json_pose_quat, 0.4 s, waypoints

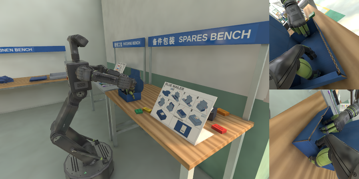R 502 -137 35, 33 -11 -94, 4 99 -10, 8, tips 15 29 125, 23 53 124, 6 51 123, -10 46 59, -22 42 51. L 513 44 19, 0 -3 -100, -4 100 -3, 42, tips 15 -19 125, 24 -76 125, 6 -76 125, -10 -40 66, -21 -39 60. Base. Camera -118 -1263 543, 47 83 -31, 86 -50 -3
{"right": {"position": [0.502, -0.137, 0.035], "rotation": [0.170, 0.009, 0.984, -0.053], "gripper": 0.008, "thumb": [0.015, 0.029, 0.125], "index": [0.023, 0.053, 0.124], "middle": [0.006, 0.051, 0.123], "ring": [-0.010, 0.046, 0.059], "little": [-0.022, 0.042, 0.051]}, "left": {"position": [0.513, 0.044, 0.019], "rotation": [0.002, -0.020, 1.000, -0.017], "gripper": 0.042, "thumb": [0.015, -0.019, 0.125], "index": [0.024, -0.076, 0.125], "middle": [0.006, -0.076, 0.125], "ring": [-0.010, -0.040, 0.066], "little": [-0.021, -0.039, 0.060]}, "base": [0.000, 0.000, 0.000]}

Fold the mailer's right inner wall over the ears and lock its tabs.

{"right": {"position": [0.503, -0.137, 0.043], "rotation": [0.161, 0.027, 0.986, 0.026], "gripper": 0.000, "thumb": [0.015, 0.045, 0.120], "middle": [0.006, 0.052, 0.122], "ring": [-0.010, 0.045, 0.058]}, "left": {"position": [0.513, 0.045, 0.017], "gripper": 0.046, "thumb": [0.015, -0.015, 0.124]}}
